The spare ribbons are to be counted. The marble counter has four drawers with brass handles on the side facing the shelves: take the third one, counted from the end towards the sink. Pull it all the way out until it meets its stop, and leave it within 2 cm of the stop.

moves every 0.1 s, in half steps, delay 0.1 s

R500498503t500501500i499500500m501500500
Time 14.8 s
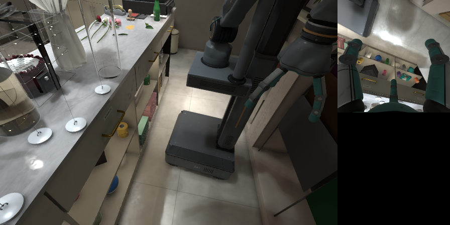C543 R570565329500600500472500404142t500418647i571541647m429541647e570494408

R491502505t500512500i490494500m510494500
R478508509501496501500
R458516516503494506500t500511499i491495499m509495499
R437526522504490507500t500507499i491495499m509495499
R414536530505488512500t500506500i490495500m510495500
R393546534506484513500t500505500i490494500m510494500
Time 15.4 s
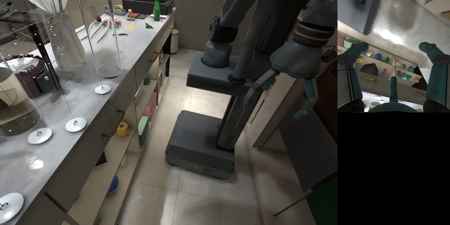C543 R564568331497600502475501403116t500434646i557533646m443533646e567493409

R382552539508482515500t500505500i489494500m511494500
R376556542508480515500t500507500i490494500m510494500
R375558543508480515500t500508500i490494500m510494500
R375558543508480515500t500509500i490494500m510494500
R375558543509480516500t500509500i490494500m510494500
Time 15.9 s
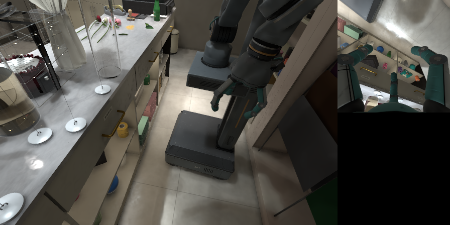C543 R541578338488599506487504401086t500444647i542524647m459524647e559493410

R373558542509480516500t500509500i490494500m510494500
R373560542509480516500t500510500i490494500m510494500
R373560542508480517500t500512500i491494500m509494500
R373560542508482517500t500512500i496497500m504497500
R373558542508482517500t500512500i496498500m504498500
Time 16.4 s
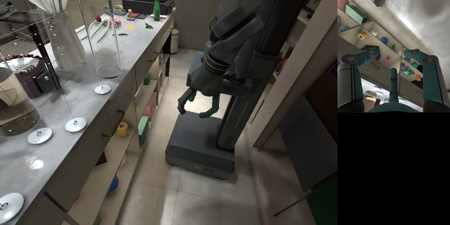C543 R518589345478597509499509400057t500457647i529516647m471516647e552495409

R373560542508480515500t500501500
R375560540508480515500t500507498i487493496m513493496
R375562540506480516500t500505500i499500500m501500500
R376562542508480517500t500511498i490494496m510494496
R378564541508480517500t500502501i505503502m495503502
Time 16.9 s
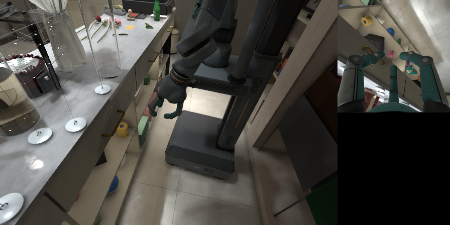C543 R491602353466594510512515402035t500471646i520512645m480512645e539501408

R381562538509480516500t500499501
R388560534508482515500
R398556530506484513500
R414550527505486512500
R428542522504488510500
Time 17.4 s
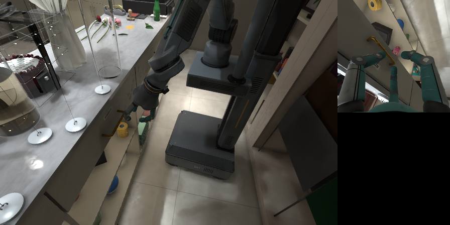C543 R468614360456589510522522405040t500471647i524514647m476514647e527510406

R444534518502490509500
R460526512
R473516509501496504500
hold
R494502503
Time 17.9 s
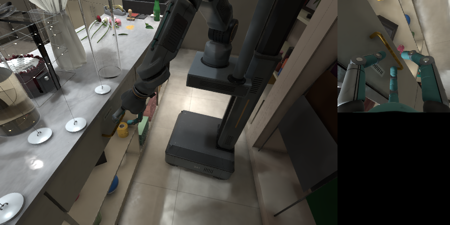C543 R459620363452587509526524407041t500471647i524514647m476514647e523514406

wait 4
R501496501
hold
hold
R500496503
hold
hold
hold
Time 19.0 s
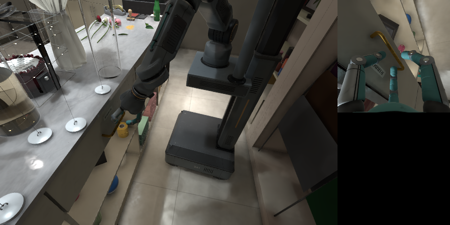C543 R458620363451587509526525407041t500471647i524514647m476514647e523514406

R494506503
R487516504
R480526505
R476532506
R476534506
R478532506t500505500i495497500m505497500
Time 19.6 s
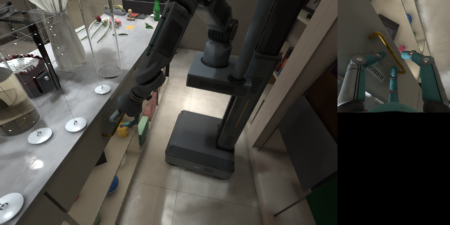C543 R455625363451587510526525407041t500471647i524514647m476514647e520518405

R484526503
R489520502t500505500i495497500m505497500
Rt500505500i495497500m505497500
R497506503t500505500i495497500m505497500
Rt500505500i495497500m505497500
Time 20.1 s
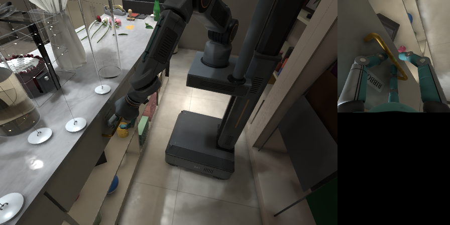C543 R452629364451587509526525407025t500479647i517510647m483510647e518521405

Rt500505500i495497500m505497500
Rt500505500i495497500m505497500
Rt500505500i495497500m505497500
Rt500505500i495497500m505497500
Rt500506499i495497499m506497499
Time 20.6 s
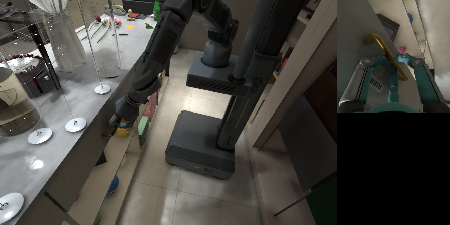C543 R452629364451587509526525407010t500486647i510506647m489506647e518521405

Rt500506499i494497499m506497499
Rt500506499i495497499m506497499
Rt500506499i499499499
R508498500t500506499i500500499
R519498497t500506497i492495495m508496495
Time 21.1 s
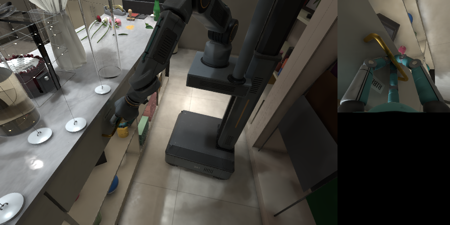C543 R452629364451587509526525407002t500490648i508505647m493503648e518521405

R537498493t500516490i478487485m521488484
R556498490t500525482i468482473m531483472
R581496486t500529479i466481469m534482468
R601494481i468482470m532483470
R619494476t500526481
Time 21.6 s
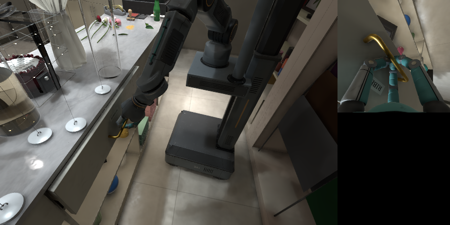C543 R462630362451587509526525407000t500492646i505503646m496501645e523519403

R632494475
R642494472
R647494472
R647494472
R649494471t500526482
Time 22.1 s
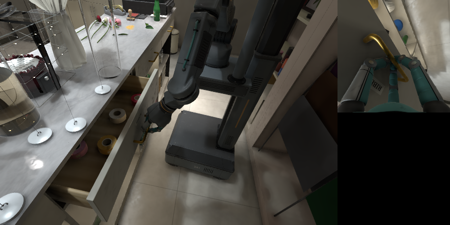C543 R488630357451587509526525407000t500492646i505503646m496501645e538514398

R649494471
R647494472
R637494473
R624494477
R606494480
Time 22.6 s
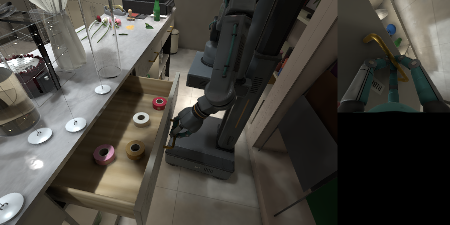C543 R514630352451587509526525407000t500492646i505503646m496501645e554513393

R590494483
R574494484
R562494488
R550494490
R539494492
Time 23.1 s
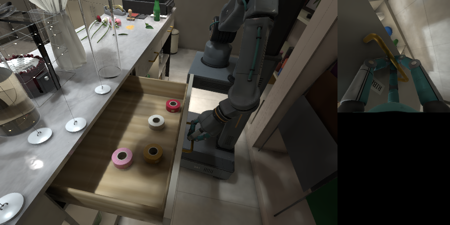C543 R528630349451587510526525407000t500492646i505503646m496501645e563513392

R531494493
R524494494
R519494497
hold
hold
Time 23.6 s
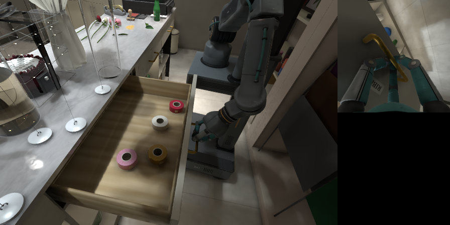C543 R531630349451587510526525407000t500492646i504502645m495500645e565513392

R516492497
Rt500527481
hold
Rt500526481i470483471m531484471
R509492498t500514489i481490483m519491483
R504492499t500490498i508505498m493506498
R503492500t500475500i525515501m473518501
Rt500474502i529518502m471520503
Rt500474501i527516502m472519502
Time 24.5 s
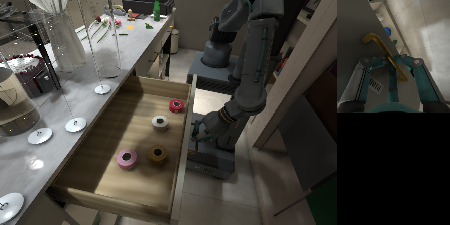C543 R531629349451587509526525407026t500476646i517509645m482509645e565513392

Rt500489500i513508500m488508500
R497500503t500496500i504502500m497502500
R499498501t500501500i499500500
R501492501
R508482500t500501500
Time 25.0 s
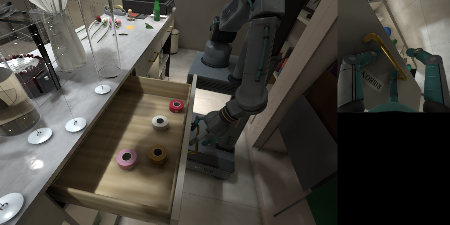C543 R531629349451587509526525407065t500460646i535520646m465520647e565513392

R516468499500500497500
R523456498499500496500
R529440496499500493500
R531428496499500493500
R533424495499500493500
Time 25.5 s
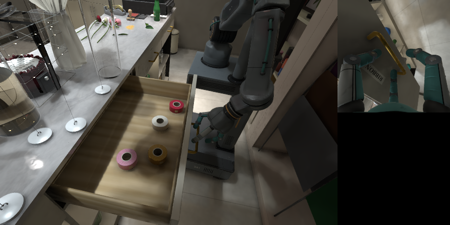C543 R535622348453588509526524407063t500461646i534520646m466520647e567507396

R531426496499500493500
R526438496
R518454500499500496500
R511472501
R504484502
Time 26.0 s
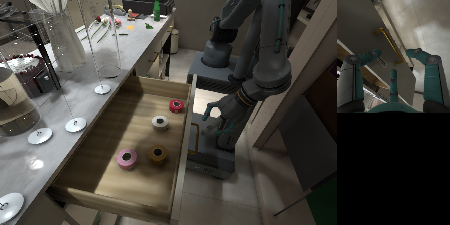C543 R540610347456590508528522406063t500461646i534520646m466520647e569501401

hold
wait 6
R497498503
hold
hold
hold
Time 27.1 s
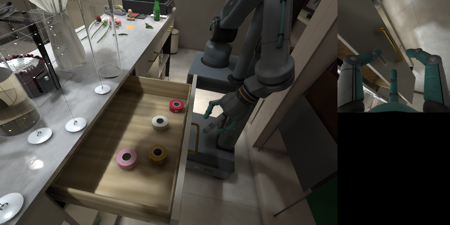C543 R541609347457590508528522406063t500461646i534520646m466520647e569501401

hold
hold
hold
hold
hold
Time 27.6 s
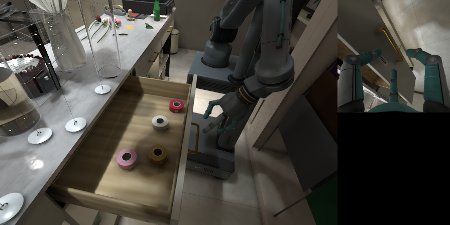C543 R541609347457590508528522406063t500461646i534520646m466520647e569501401

hold
hold
hold
hold
hold
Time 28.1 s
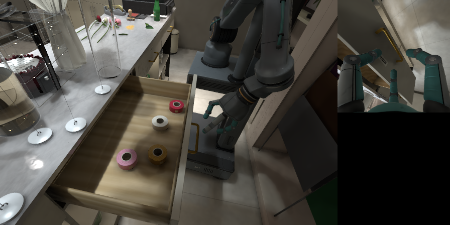C543 R541609347457590508528522406063t500461646i534520646m466520647e569501401

done
